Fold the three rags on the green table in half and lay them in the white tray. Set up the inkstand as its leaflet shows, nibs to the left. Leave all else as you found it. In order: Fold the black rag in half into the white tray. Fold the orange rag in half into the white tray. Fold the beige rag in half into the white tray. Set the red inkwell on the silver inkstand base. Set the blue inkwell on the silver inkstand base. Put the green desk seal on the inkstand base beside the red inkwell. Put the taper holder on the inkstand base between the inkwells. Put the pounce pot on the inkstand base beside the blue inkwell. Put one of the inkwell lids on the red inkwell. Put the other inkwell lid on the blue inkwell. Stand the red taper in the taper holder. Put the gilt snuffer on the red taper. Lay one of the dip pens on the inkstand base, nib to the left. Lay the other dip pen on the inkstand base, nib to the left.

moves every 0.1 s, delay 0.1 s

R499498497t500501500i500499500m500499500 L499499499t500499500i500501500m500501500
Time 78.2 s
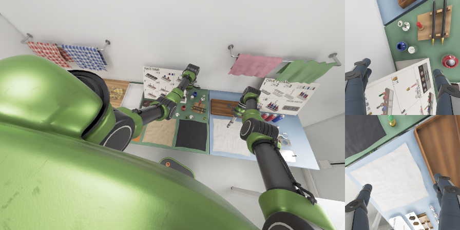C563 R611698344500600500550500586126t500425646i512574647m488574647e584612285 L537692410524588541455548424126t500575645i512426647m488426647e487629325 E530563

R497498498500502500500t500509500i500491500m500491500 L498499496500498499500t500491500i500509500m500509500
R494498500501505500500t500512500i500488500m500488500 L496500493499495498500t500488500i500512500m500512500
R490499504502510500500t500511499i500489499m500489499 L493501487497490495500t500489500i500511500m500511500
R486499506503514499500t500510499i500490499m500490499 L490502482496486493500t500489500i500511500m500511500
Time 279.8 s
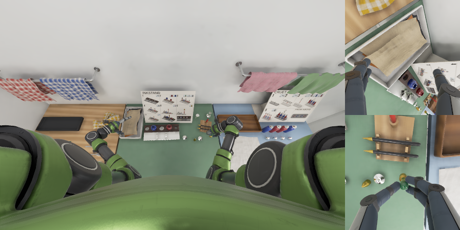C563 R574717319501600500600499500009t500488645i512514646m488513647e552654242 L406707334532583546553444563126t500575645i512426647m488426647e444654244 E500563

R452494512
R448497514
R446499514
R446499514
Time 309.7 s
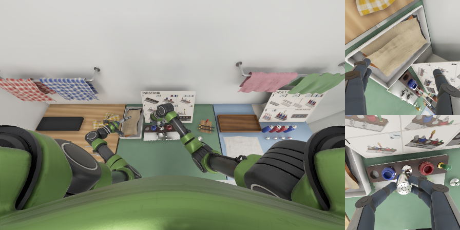C563 R468706337500600500600500498024t500480645i512521647m488521647e537650266 L406707334532583546553444563126t500575645i512426647m488426647e445654243 E500563

R453512499
R455513500
R463515500
R473518500
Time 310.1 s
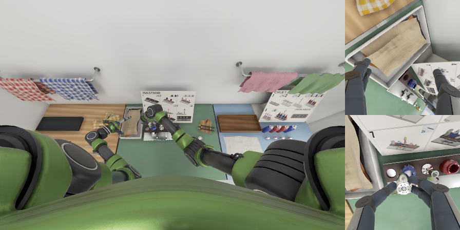C563 R451710337500600500600500499024t500480645i512521647m488521647e527646273 L406707334532583546553444563126t500575645i512426647m488426647e445654243 E500563

R484521499
R492521499
R497518499
R500513499
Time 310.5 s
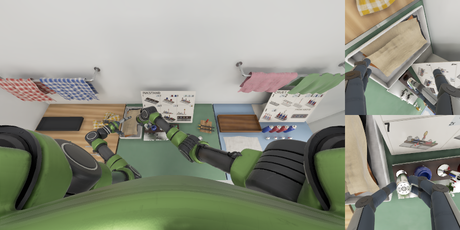C563 R444717337500600500600500499024t500480645i512521647m488521647e521642277 L406707334532583546553444563126t500575645i512426647m488426647e445654243 E500563

R501507499
hold
hold
hold
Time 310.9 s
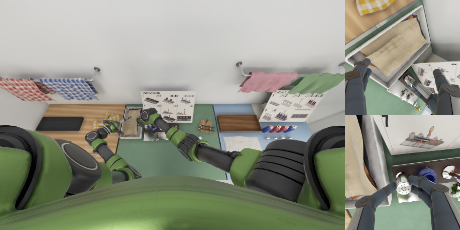C563 R443721337500600500600500499024t500480645i512521647m488521647e520641277 L406707334532583546553444563126t500575645i512426647m488426647e445654243 E500563

R500500499
R500501499
R499502499
R499503499
R500505499
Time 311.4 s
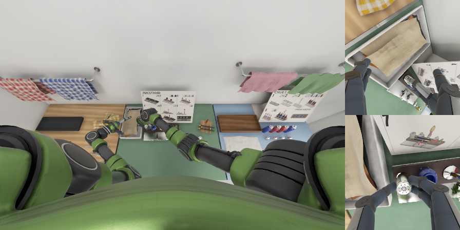C563 R443722337500600500600500499024t500480645i512521647m488521647e520641278 L406707334532583546553444563126t500575645i512426647m488426647e445654243 E500563

R501506499
R501506499
R501506499
R501505499
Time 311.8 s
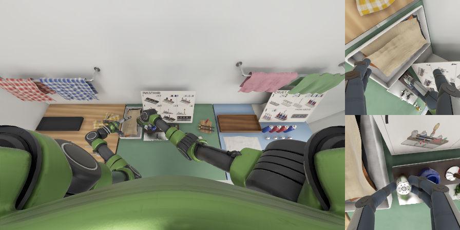C563 R443724337500600500600500499024t500480645i512521647m488521647e519641278 L406707334532583546553444563126t500575645i512426647m488426647e445654243 E500563

R501504499
hold
hold
hold
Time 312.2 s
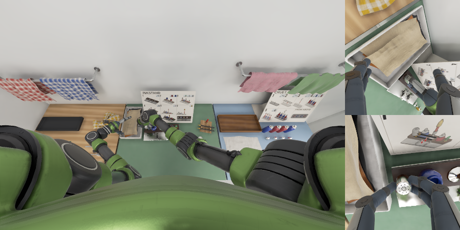C563 R443726337500600500600500499024t500480645i512521647m488521647e518640279 L406707334532583546553444563126t500575645i512426647m488426647e445654243 E500563

Rt500503499i500497499m500497499
Rt500501500i500499500m500499500
Rt500499500i500502500m500502500
Rt500497500i500503500m500503500
Ri500503500m500503500
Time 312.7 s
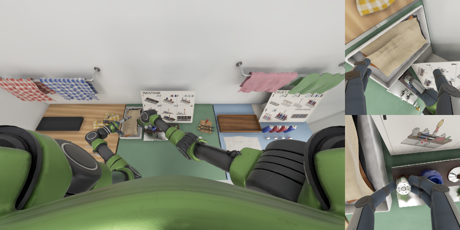C563 R443726337500600500600500499027t500478646i512522647m488522647e518640279 L406707334532583546553444563126t500575645i512426647m488426647e445654243 E500563

hold
Rt500499500i500501500m500501500
R501498499t500499500m500499500
R501494499m500499500
R501489499
R501481499
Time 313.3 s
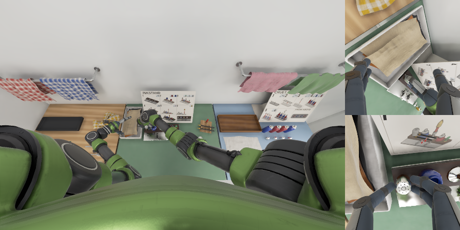C563 R443725337500600500600500499032t500475646i512524647m488524647e518640279 L406707334532583546553444563126t500575645i512426647m488426647e445654243 E500563

R503476497
R509473492
R515474487
R515482488
